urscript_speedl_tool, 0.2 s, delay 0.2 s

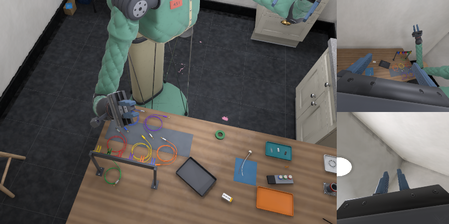R -74 688 405, 50 -75 -43, 29 62 -73, 24. L 458 623 787, -53 41 -74, -82 -4 57, 110. Camera 1358, 4 87 50, 100 -4 0

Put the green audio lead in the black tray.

speedl(in_tool([0.107, 0.034, -0.099, 0.03, 0.64, 0.36]), a=5) # right
rq_move(200) # right
speedl(in_tool([0.000, 0.000, 0.000, 0.00, 0.00, 0.00]), a=5) # left
rq_move(0) # left
